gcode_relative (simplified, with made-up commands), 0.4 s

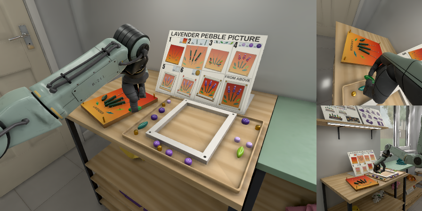R 501 -85 76, -10 -8 -99, 82 57 -13, 3, tips 22 40 129, 24 71 131, 8 53 78, -13 50 69. Base. Camera 50 -395 416, 77 37 -52, 40 -91 -6

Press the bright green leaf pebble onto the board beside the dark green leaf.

G91 G1 X15.8 Y61.8 Z-2.3 A0.0 B0.2 C24.6 S0.0
